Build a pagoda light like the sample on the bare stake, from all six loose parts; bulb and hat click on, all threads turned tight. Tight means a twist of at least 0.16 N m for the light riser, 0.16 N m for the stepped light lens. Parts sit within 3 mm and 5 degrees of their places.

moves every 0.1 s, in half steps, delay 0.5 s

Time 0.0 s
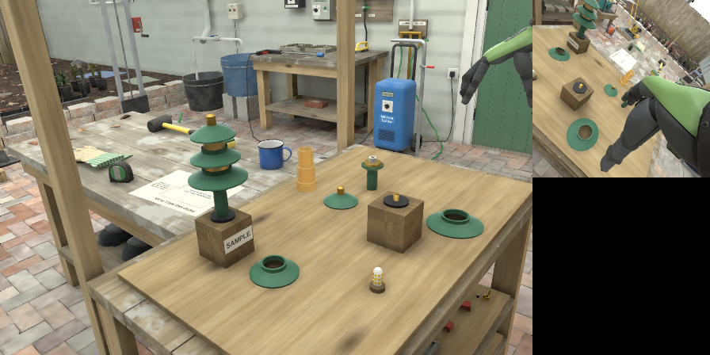C523 R610557470500600499413500550096t515488623i521606624m504606625r487607622e664443458

hold
B504500503
B516500512
B530501524
B543501534
R486506504 B553502540
B558502544
B558502545
B553502541
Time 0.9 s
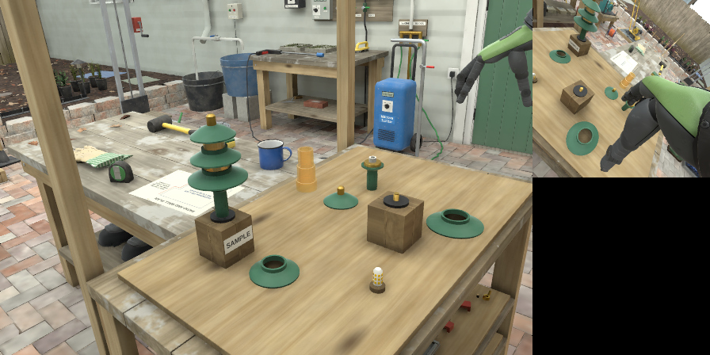C523 R602556470499600500412499547096t515488623i521606624m504606625r487607622e654443461

B544502535
B533501524
B518500512
hold
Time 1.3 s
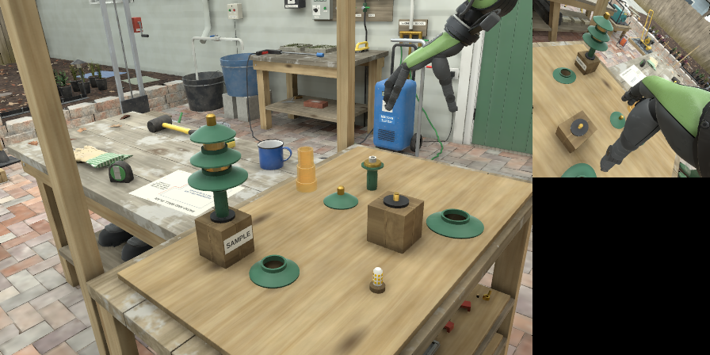C523 R562557470500600499406500535096t515488623i521606624m504606625r487607622e617443466

hold
R508496498
hold
hold
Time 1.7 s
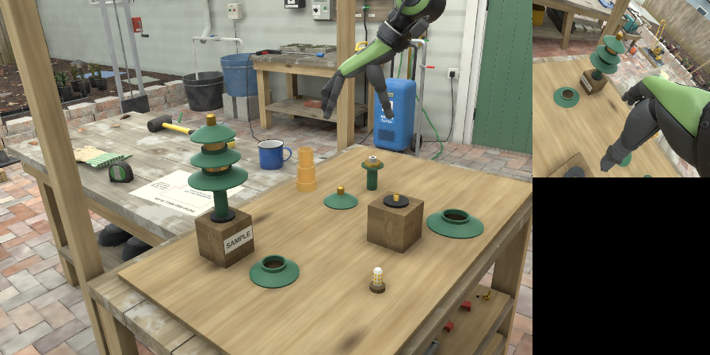C523 R538558466501600499404501527096t515488623i521606624m504606625r487607622e594443467

hold
hold
hold
hold
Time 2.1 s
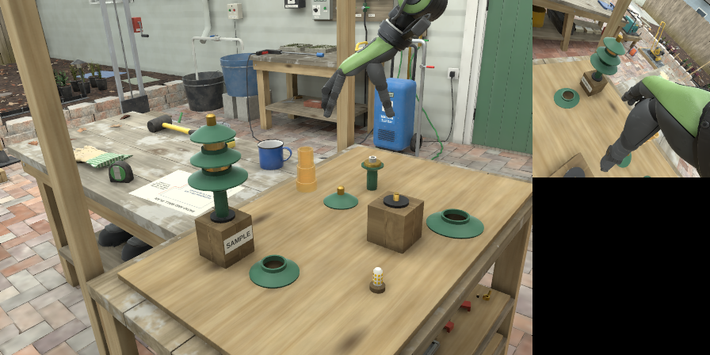C523 R540557466500600499404500528096t515488623i521606624m504606625r487607622e595443467

hold
Rm500499500
Ri498500500m500485500r500492501
Ri496500500m500453485r500462496
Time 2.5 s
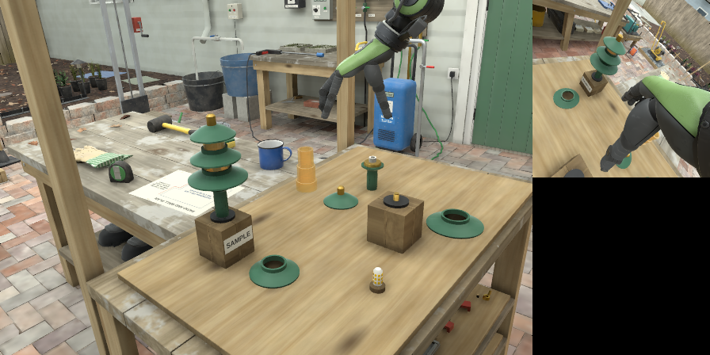C523 R540557466500600499404500528096t515488623i521606624m504606625r487607622e594443467

Ri495500500m501444465r502437471
Rm502456453r502445450
Ri498500500m502481463r503470453
Rr501494471
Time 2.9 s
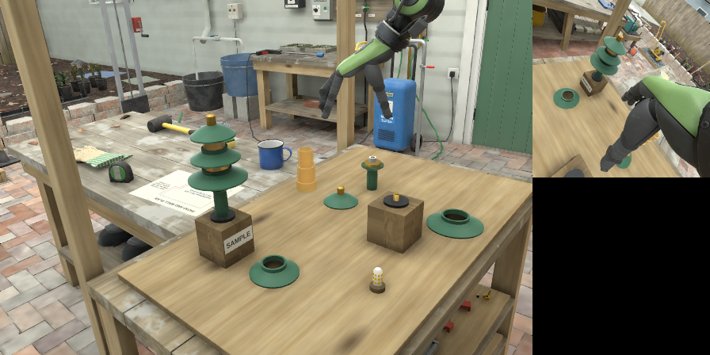C523 R540557466500600499404500528096t515488623i520606624m504598625r487602622e594443467

Rr500500490
Rr500501495
R510504506500502502500t500508501i499492501m500500499
R525510521500504502500t500512501i499489501
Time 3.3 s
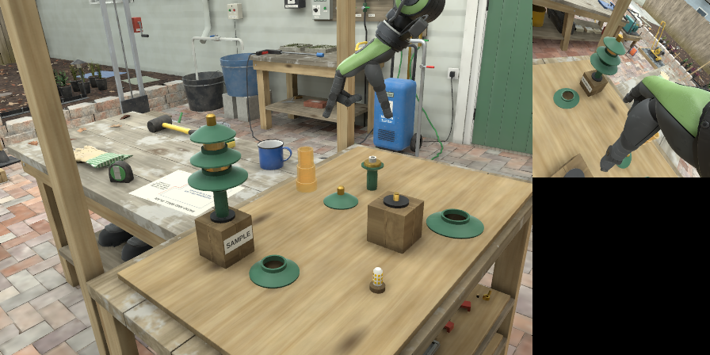C523 R540557466500600499404500528072t515488623i516604624m506545581r490540578e594443467

R545518539498508506500t500513501i500492501
R564526556498512508500t500506500i500494500
R578532563500516510500t500505501i500494501
R580534565502520514500t500516501i501481501m500500498r500500498
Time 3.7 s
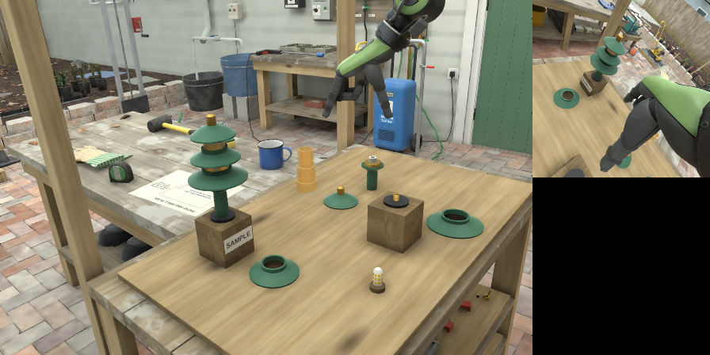C523 R540558466500600499404500528069t515489623i515604624m506544575r490540567e595444468

R576532562502524514500t500501500i500499500m500499500r501500500
R568532558503526516500m500500501r500500501
R560532554505526516500m500500501r500500501
R551532548505528516500
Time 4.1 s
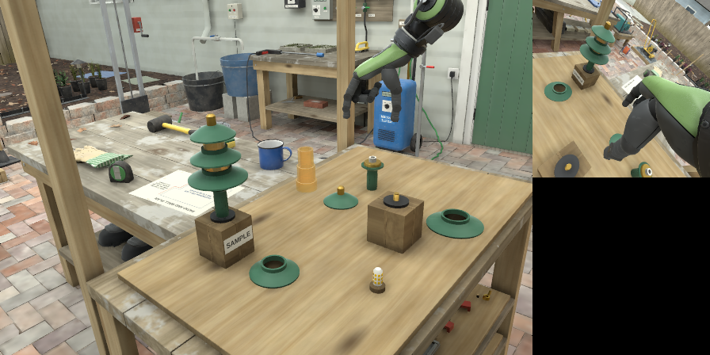C523 R553563477494600499407495536052t515501624i515592625m506544574r490540566e616454483

R539534543505532516500
R527536539506534514500
R515538536506534508500
R505536534506534504500
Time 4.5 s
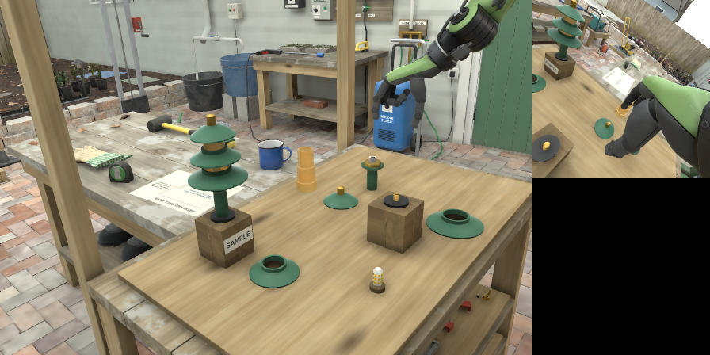C523 R569571491480598505418481555049t515503625i515591625m506543574r490540566e650477490

R495538534502536500500
R489538536500536498500
R485536538496534494500
R481534539494534492500
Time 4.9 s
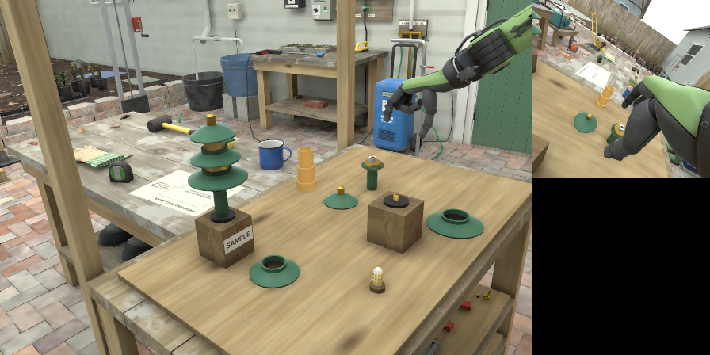C523 R574578500475596515436472572050t515502624i515591625m506544574r490540566e670507480

R479532539492534490500
R479530541490532490500
R479530543488532492500
R479530545486532492500
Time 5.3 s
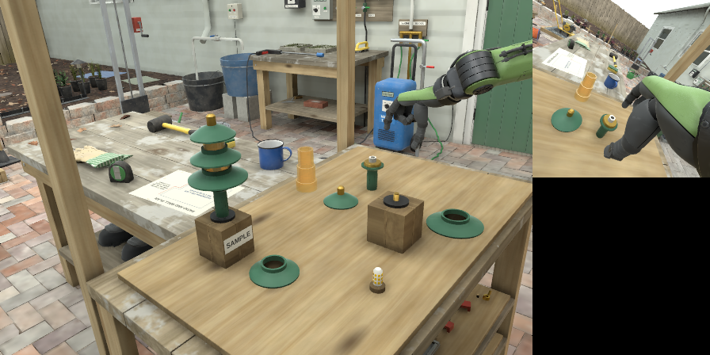C523 R573586507481596519454474585050t515502624i515591625m506544574r490540566e667532467

R480528547484530491500
R483526545484528493500
R485520540486526496500
R489514530488518496500
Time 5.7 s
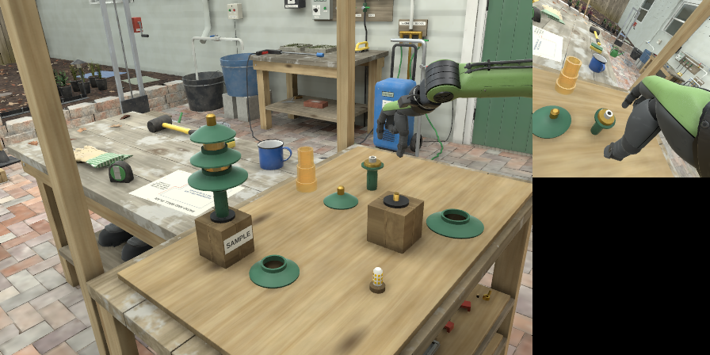C523 R569594515492599514475484595050t515502624i515591625m506544574r490540566e650544461

R495508520492512498500
hold
hold
hold
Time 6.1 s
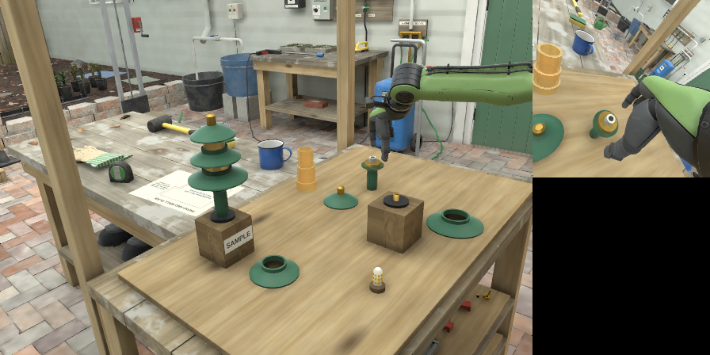C523 R564600524499600503496497600050t515502624i515591625m506544574r490540566e631545461

hold
R500500500
Rt500502500i500497500
R496514498500494500500t500503500
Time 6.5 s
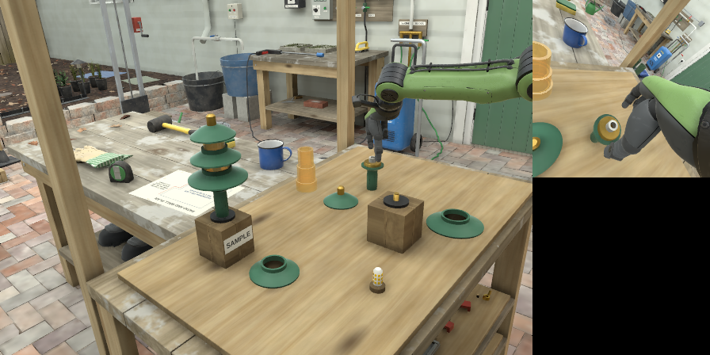C523 R564601527500600500501500600050t515502624i515591625m506544574r490540566e626543461

R492530498500486500500t500501500i500498500
R494540498500484500500t500504500i500496500
R496540500500486500500t500511500i500489500m500500498r500500498
R498526498500490500500t500502500i500498500m501500500r500500499
R500510498t500498500i500503500m500500501r500500501
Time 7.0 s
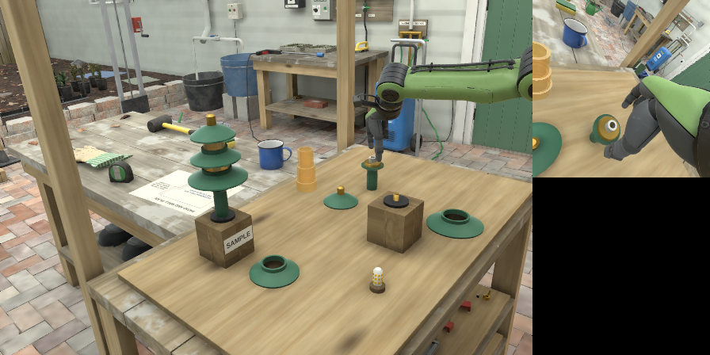C523 R563602527500600500499500600048t515504624i515589625m506544574r490540566e626543461

Rt500495500m500500501r500500501
Rt500501500i500497500
Rt500507500i500495500
Rt500504500
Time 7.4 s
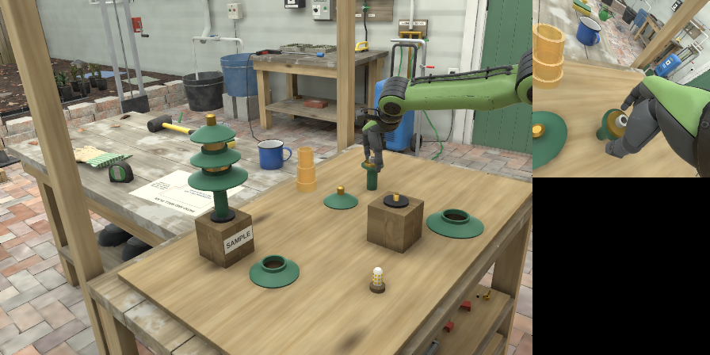C523 R562610526500600500489500599037t515511625i515582625m506544573r490540565e624545459

Rt500504500i500495500
Rt500503500i500495500
Ri500501500
Rt500504500i500496500
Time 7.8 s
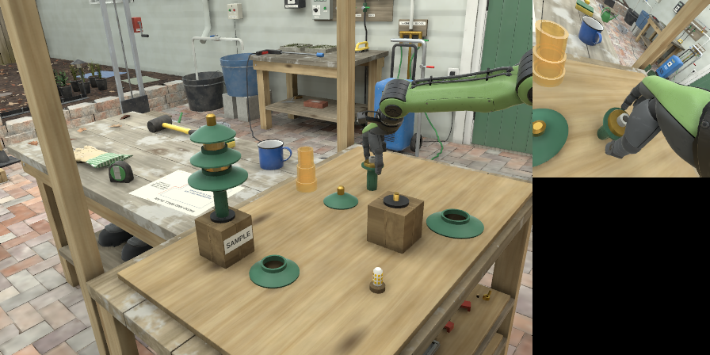C523 R563610526500600500489500599038t515510625i515583625m506544574r490540566e625545459

Rt501510499i501489499m500500497r500500497
Rt501516498i502481497
Rm500500497r500500497
Rt501518497i502481497m500500497r500500497
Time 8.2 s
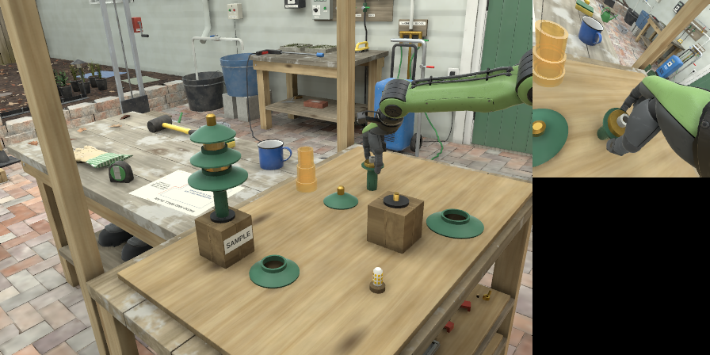C523 R563610526500600500489500599036t515512625i515581626m506544574r490540566e625545459

Rm500500497r500500497
Rm500500497
R498498500m500500497r500500497
R498480500500506500500
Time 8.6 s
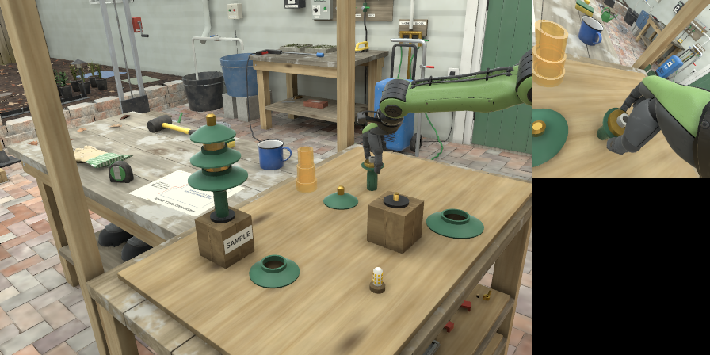C523 R563610526500600500489500599034t515513625i515579625m506544571r490540563e625545459

R498458498500512500500m500500497r500501497
R497448484502506500500
R495448462504496498500m500500497
R496450436504486496500m500501498r500501499
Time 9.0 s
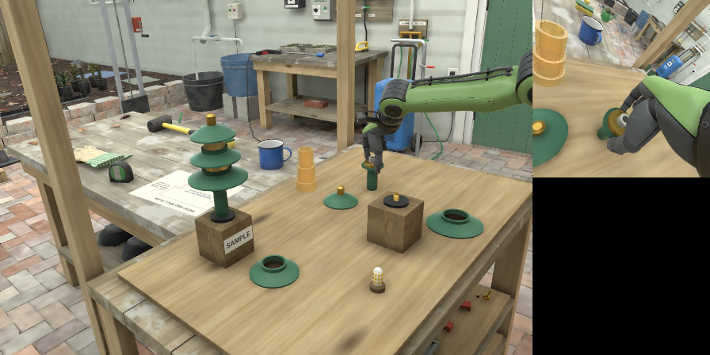C523 R563610526500600500489500599034t515513624i516579625m506544568r490540560e624545459

R493454414502478496500
R491460402500476498500
R493460398500474498500m500501499r500501499
R495460398500472500500
